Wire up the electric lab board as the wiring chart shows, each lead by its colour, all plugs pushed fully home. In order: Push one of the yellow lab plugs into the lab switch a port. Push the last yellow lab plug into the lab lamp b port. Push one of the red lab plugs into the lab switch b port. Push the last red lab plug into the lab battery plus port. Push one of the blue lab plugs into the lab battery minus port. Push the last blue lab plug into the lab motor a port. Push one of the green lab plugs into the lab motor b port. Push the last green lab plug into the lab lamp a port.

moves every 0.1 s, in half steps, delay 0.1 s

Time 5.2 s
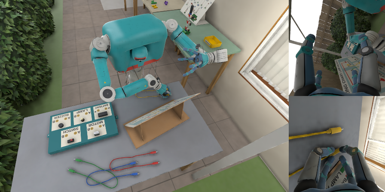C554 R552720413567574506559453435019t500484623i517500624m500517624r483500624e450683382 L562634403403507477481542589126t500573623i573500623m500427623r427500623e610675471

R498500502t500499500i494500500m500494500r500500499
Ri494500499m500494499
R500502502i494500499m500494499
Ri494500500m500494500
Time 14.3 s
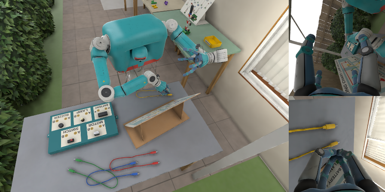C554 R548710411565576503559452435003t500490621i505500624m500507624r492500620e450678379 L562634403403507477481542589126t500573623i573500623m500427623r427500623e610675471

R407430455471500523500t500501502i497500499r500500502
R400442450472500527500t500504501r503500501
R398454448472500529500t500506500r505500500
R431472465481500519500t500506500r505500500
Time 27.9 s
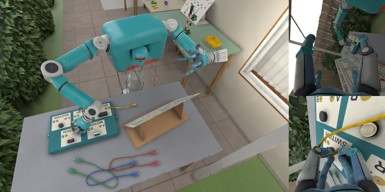C554 R405711332436571470576555466026t500479623i518500622m500518622r480500623e385639383 L562634402403507477481542589126t500573623i573500623m500427623r427500623e610675471

R500494502t500498500i504500500m500505501r498500500
R505490503t500499500m500505501
R509480507i502500500
R520464511t500500501m500501500
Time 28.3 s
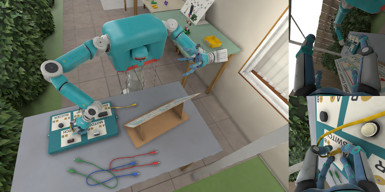C554 R405711333436571470576555466032t500476623i522500623m500522623r477500623e385638383 L562634403403507477481542589126t500573623i573500623m500427623r427500623e610675471

R531448515t500501500
R536426518
R536410520
R529412517
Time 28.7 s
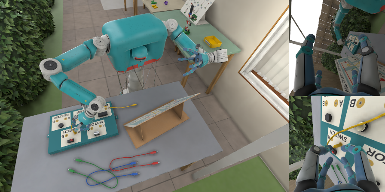C554 R411700335436571470576555466034t500476623i523500623m500523623r477500623e386635383 L562634403403507477481542589126t500573623i573500623m500427623r427500623e610675471

R520426511
R509456505
R502482502
R498496502
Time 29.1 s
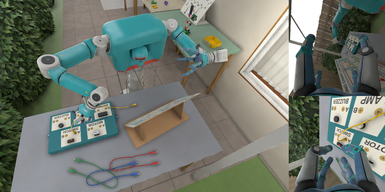C554 R416685337436571470576555466033t500476623i523500623m500523623r477500623e386630383 L562634403403507477481542589126t500573623i573500623m500427623r427500623e610675471

hold
R502500500
R511502484491492493500
R522506464482482487500
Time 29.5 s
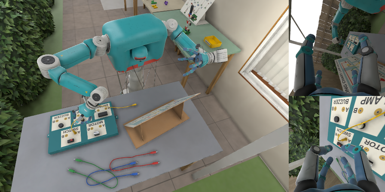C554 R416685337436571469577554466033t500476623i523500623m500523623r477500623e386630383 L562634403403507477481542589126t500573623i573500623m500427623r427500623e610675471

R533506442472472480500
R544504426465462475500
R552494422463456472500e484496513
R555486428463452472500e482496515
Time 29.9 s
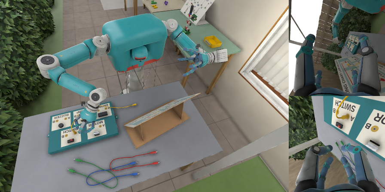C554 R425687322458569442591535476033t500476623i523500623m500523623r477500623e385631384 L562634403403507477481542589126t500573623i573500623m500427623r427500623e610675471

R558476437463448474500e481494517
R562470449463444476500e477496520
R567460462464442478500
R571456478466440479500
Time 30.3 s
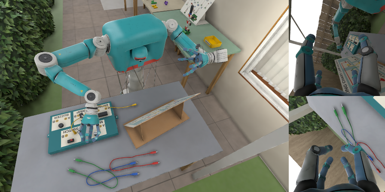C554 R441681308503552415598513511033t500476623i523500623m500523623r477500623e380630389 L562634403403507477481542589126t500573623i573500623m500427623r427500623e610675471

R572448496467438483500
R571442512469438487500
R572438530470440491500
R570438545473440494500
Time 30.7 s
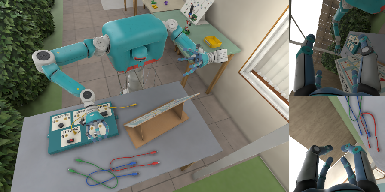C554 R455671308541533415588510547033t500476623i523500623m500523623r477500623e377629391 L562634403403507477481542589126t500573623i573500623m500427623r427500623e610675471

R569444559475440496500
R564452568476442500500
R556466570478448504500
R548478569481454505500
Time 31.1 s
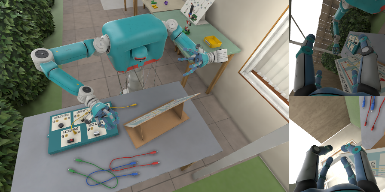C554 R471660321575518436561521577033t500476623i523500623m500523623r477500623e374629395 L562634403403507477481542589126t500573623i573500623m500427623r427500623e610675471

R544488570481456507500
R541496574481456509500
R537502577481456509500e494588501 Le500500500
R535514585480454514500e502592500
